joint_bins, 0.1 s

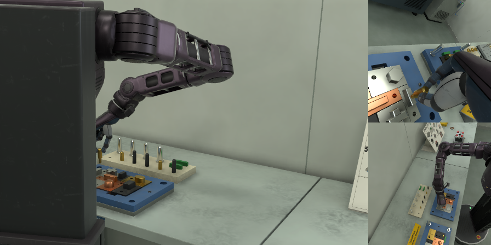R joints 74 35 -106 107 90 -38 -35, 377 7 935, 1 0 -100, -18 98 0, 2, tips 13 29 104, 13 49 105, 6 38 53, -8 36 48, -18 35 43. Torso joints 778. Base. Camera -949 -392 1371, 96 11 -25, 13 -99 3

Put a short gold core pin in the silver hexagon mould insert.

128 128 123 136 123 129 127 0 128 128 128 128 128 128 128 128 128 128 128 128 128 128 128 126 128 128 128
